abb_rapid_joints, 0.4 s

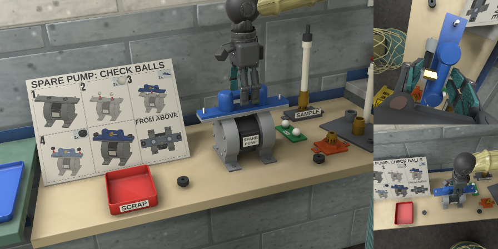R joints 119 12 81 101 118 82 -5, 599 183 997, 0 0 -100, 100 -1 0, 64. Torso joints 485. Camera -312 551 1406, 87 -19 -45, -25 -96 -8
MoveAbsJ [118.9,11.6,80.7,100.8,117.5,82.4,-4.6], vmax, fine, tool0;
g_MoveTo 63.8;
Set_torso [484.8];

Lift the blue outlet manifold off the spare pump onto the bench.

MoveAbsJ [118.9,11.6,80.7,101.0,117.5,82.3,-4.5], vmax, fine, tool0;
g_MoveTo 33.8;
